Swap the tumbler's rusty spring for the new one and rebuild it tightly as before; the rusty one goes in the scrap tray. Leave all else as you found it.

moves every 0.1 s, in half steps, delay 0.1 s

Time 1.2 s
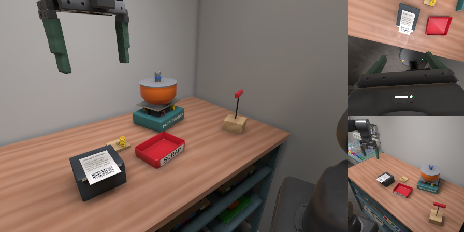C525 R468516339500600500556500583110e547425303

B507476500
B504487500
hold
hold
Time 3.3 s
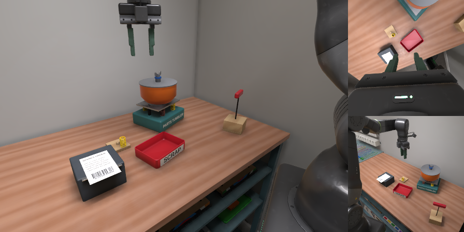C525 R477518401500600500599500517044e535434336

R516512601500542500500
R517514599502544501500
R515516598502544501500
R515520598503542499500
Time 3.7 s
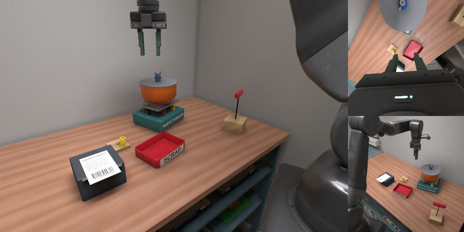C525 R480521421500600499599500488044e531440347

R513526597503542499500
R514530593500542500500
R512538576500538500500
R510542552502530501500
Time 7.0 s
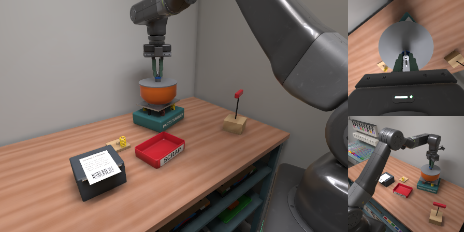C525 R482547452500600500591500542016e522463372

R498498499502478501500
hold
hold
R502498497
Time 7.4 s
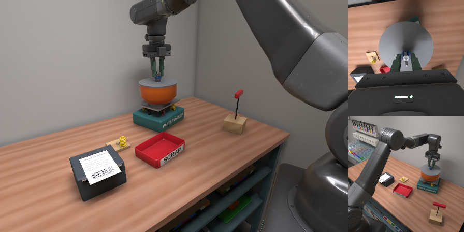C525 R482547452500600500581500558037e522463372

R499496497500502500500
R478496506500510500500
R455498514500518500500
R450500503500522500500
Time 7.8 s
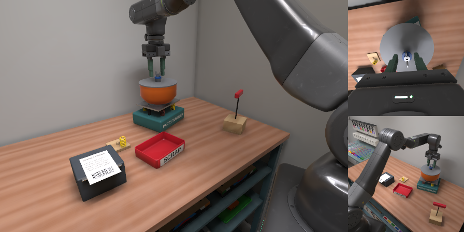C525 R480546453500600500583500556045e521465373

R460498486500522500500
R477496468500522500500
R493496457500522500500
R511496456502522501500
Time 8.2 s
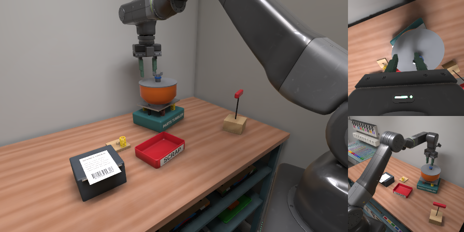C525 R471546450500600500592500539045e517466371

R527496465502522501500
R536498486500524500500
R537498507500524500500
R532500530498522499500
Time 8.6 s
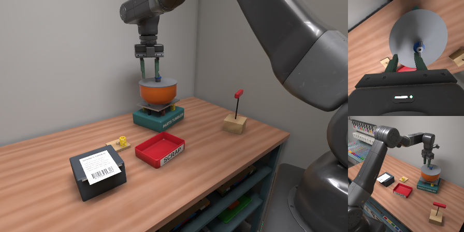C525 R476546445500600501597500524044e520461367

R521498544498522499500
R502498549500522500500
R484498548502522501500
R469498531502522501500
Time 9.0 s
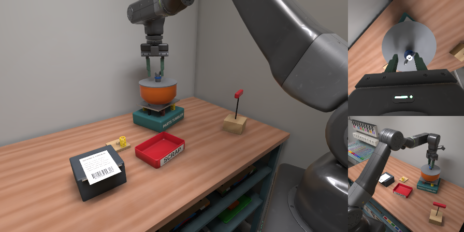C525 R479546454500600500600500505045e520469375

R463498509500522500500
R463498484500520500500
R470498467502520501500
R490496457502522501500
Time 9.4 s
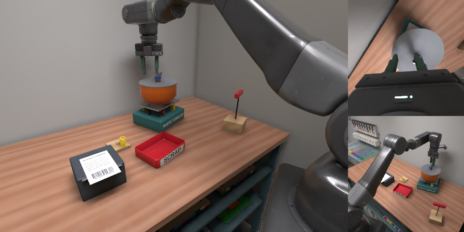C525 R472546456500600499600500490045e516473376

R508496454500522500500
R525496468500522500500
R537498487500522500500
R542498510500524500500
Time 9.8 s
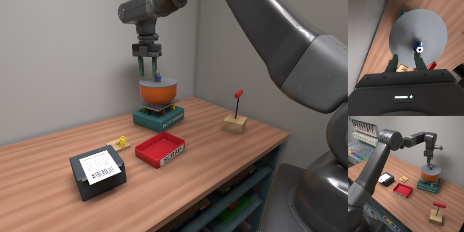C525 R474546448500600500596500472044e519464370

R539498529500524500500
R526498543500522500500
R511498550500522500500
R490498542500522500500
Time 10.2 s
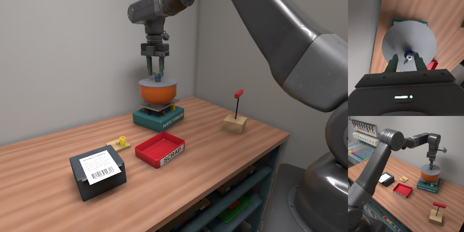C525 R480546455500600500589500455045e521468376

R475500527500522500500
R463498504503520499500
R461498484503520499500
R470498467500522500500
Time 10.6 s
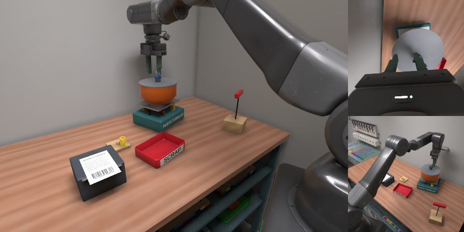C525 R475546460500600500581500441045e517475378

R485498457499522502500
R508496458502522501500
R529494470502522501500
R542496487500522500500
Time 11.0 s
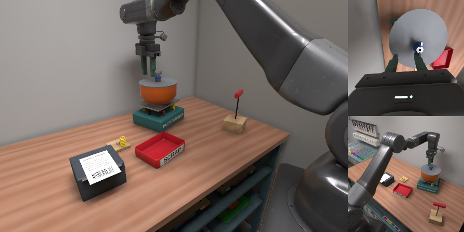C525 R473546453500600501569500428044e518467372

R549498507498524499500
R545498526498524499500
R535498539500522500500
R513498542500522500500
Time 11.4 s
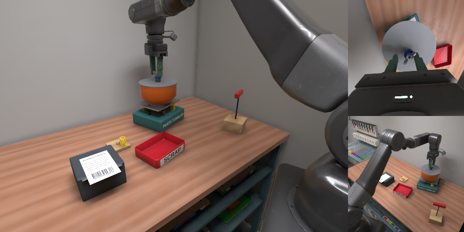C525 R483546456500600500555500417045e523467375

R491498536500522500500
R473498524503522499500
R462498506502522501500
R461498484500522500500
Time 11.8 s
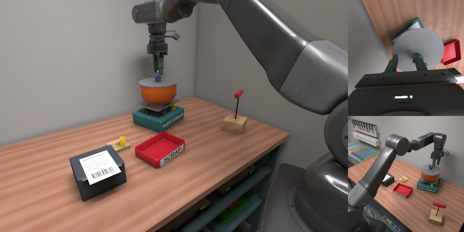C525 R480546463500600500540500409045e519475380

R467498470500522500500
R486496460502522501500
R511496460502522501500
R532496468500522500500
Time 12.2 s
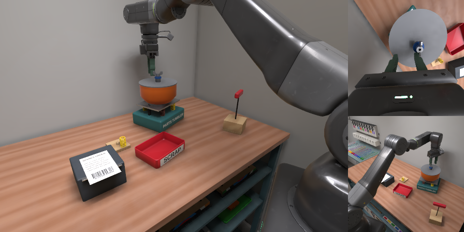C525 R475546458500600500526500403044e518472376

R543496476500522500500
R533498482500528500500
R516498484498536499500
R503500490498556499500
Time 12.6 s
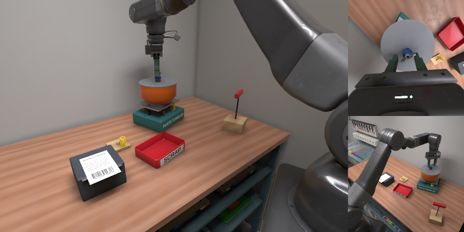C525 R482545452500600500504500400045e522463372

R500500496500576500500
R499498497500584500500
R502496497500580500500
R502498497500550500500
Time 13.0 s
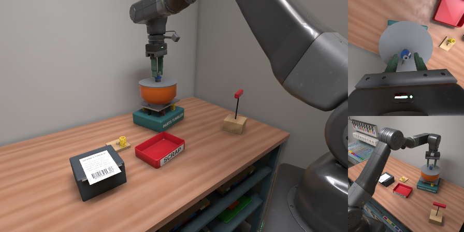C525 R482546452500600500456500410045e522463372

R501498498
hold
R499498497500500500460
R500498496500500500460
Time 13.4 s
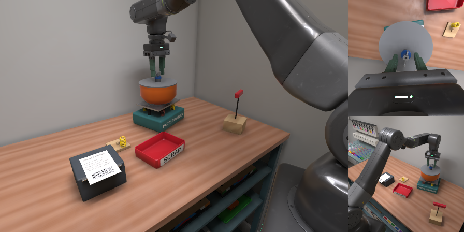C525 R482546452500600499437500422045e522463372

R502498497502500501460
R501498498
R501498498501500498469
hold
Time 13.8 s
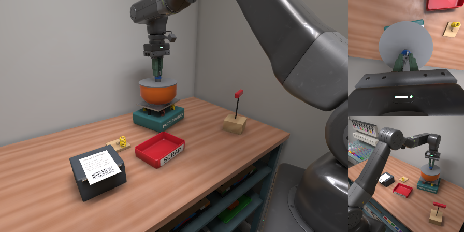C525 R482546452500600500437500422015e523463372

R499498497500492500500
R499498497500454500500
R499498497500414500500
R499498497500396500500
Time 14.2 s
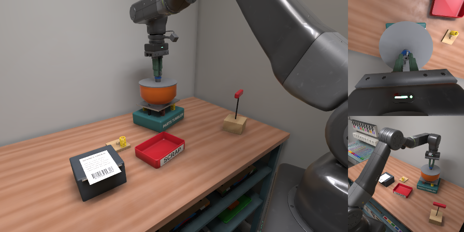C525 R482546452500600500467500406015e523463372

R499498497500394500500
R499498497500394500500
R499498497500394500500
R499498497500392500500
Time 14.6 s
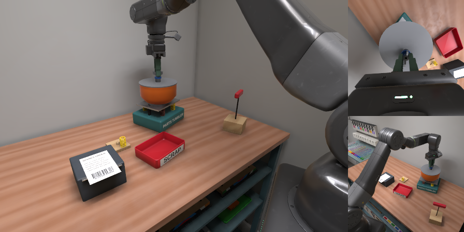C525 R482546452500600500546500411015e522463372

R499498497500392500500
R499498497500394500500
R499498497500394500500
R499498497502392501500
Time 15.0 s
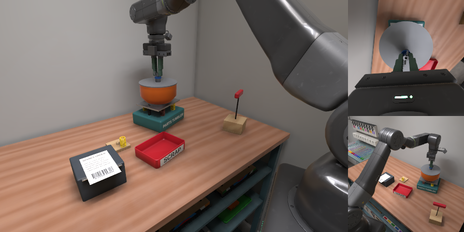C525 R482546452500600500596500473015e522463372

R499498497502392501500
R501498498500394500500
R501498498500402500500
R499494497500438500500
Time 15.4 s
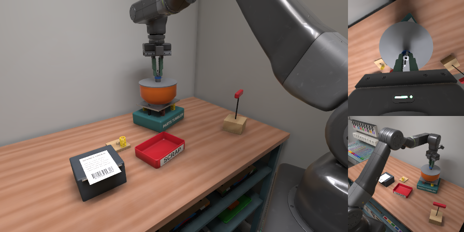C525 R482546452500600500591500543015e522463372

R499492497
hold
hold
R496474495
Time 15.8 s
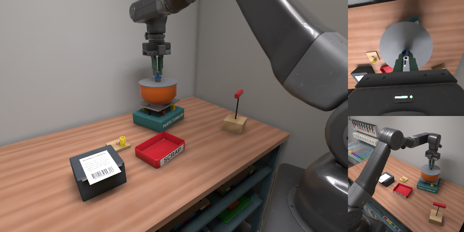C525 R482545452500600500581500558015e522463372

R487452490502502501500
R462454474500508500500
R434470458500512500500
R416496450500512500500
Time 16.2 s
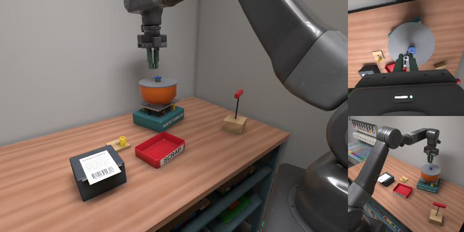C525 R473537447500600500584500554015e519462368

R414516449500514500500
R419536449500514500500
R423550454500514500500
R430562458500514500500
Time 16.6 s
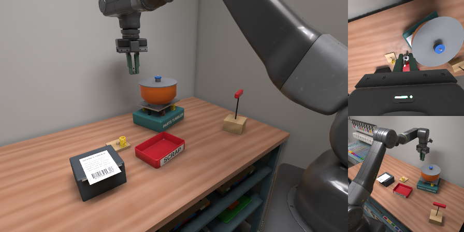C525 R457542437501600500589499546015e512465364

R438572463499514502500
R447580468501514503500
R454586471502512501500
R462592474500512500500
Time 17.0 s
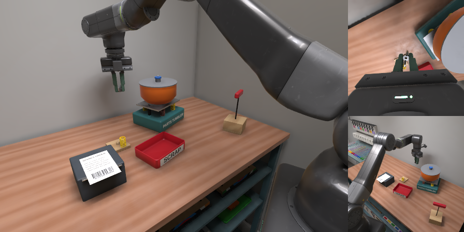C525 R442562429500600500594500535015e500476362

R468596479500514500500
R475598483499514502500
R482598487501514503500
R491598492502514501500
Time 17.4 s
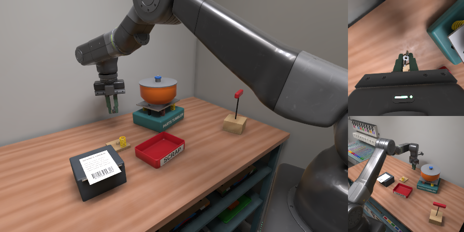C525 R436581426500600500597500526015e495485363

R494594494500512500500
R498572496
R501544498
R501518498
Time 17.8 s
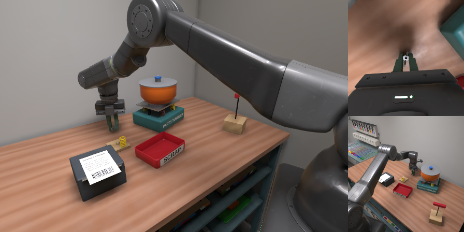C525 R435601425500600500598500519015e490497365

hold
hold
R501500498500502500529
hold
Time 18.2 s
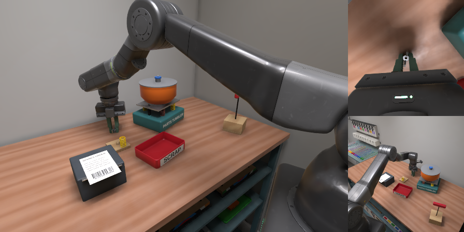C525 R435601425500600500598500519015e490498365

hold
hold
hold
hold
R501470498
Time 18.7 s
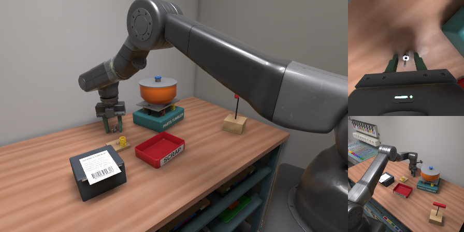C525 R435601425500600500598500518044e490498365

R503436499500500500504
R504410500
R508402502
R515398506
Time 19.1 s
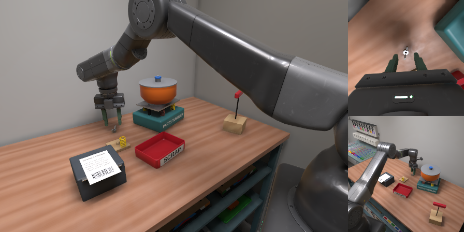C525 R435587425500600500598500518048e494488363

R524400511
R532404516
R539406520
R546412524
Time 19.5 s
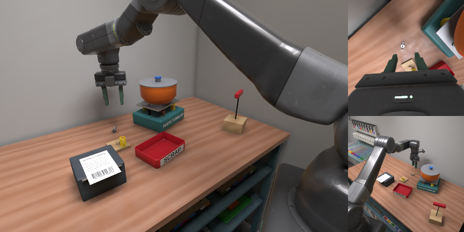C525 R441565428500600500598500518048e500476362

R553418528
R562426533
R569432537
R574442540
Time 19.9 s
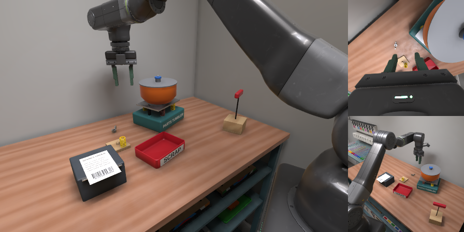C525 R453548436500600500598500518048e510467364

R579454543
R585468544
R585476544
R576486541
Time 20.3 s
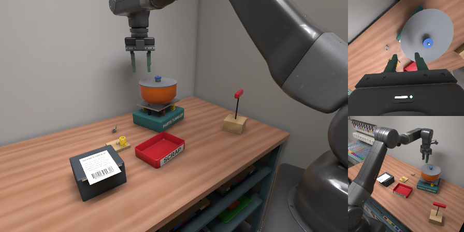C525 R471539446500600500598500518048e519462368

R562494533
R536500518
hold
hold
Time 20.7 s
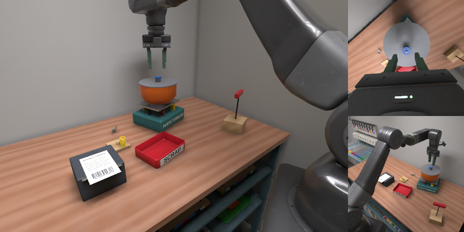C525 R482538452500600499598500518048e523461371

R500498496
R502500497
R502516497
R502536497
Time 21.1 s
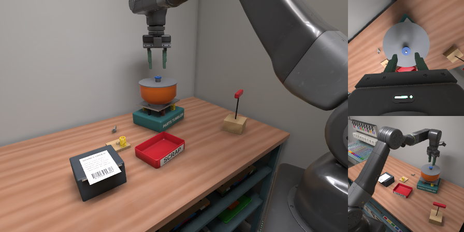C525 R482538452500600500598500518048e523462371

R499546497
R499542497
R502524497
hold
